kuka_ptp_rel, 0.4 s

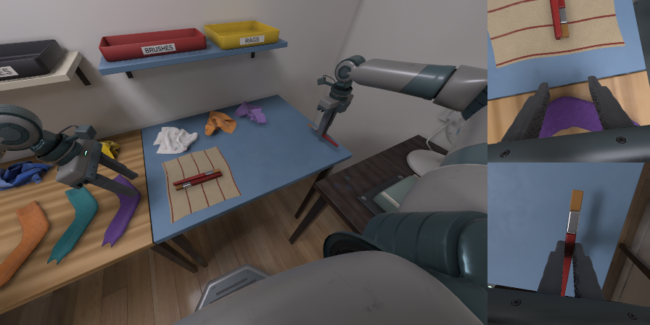R joints 114 76 -120 96 95 -83 12, 528 -580 65, 0 0 -100, 10 -99 0, 13. L joints 85 53 -80 120 98 -78 -24, 519 183 100, 0 -34 -94, -100 0 0, 59. Torso joints 588. Base. Head -23 49. Camera 126 -31 530, 60 -25 -76, -38 -92 0

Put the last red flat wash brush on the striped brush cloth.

R: PTP_REL {A1 -0.66, A2 -1.76, A3 1.65, A4 6.36, A5 -0.24, A6 -0.24, A7 0.96}
R: GRIP(9.3)
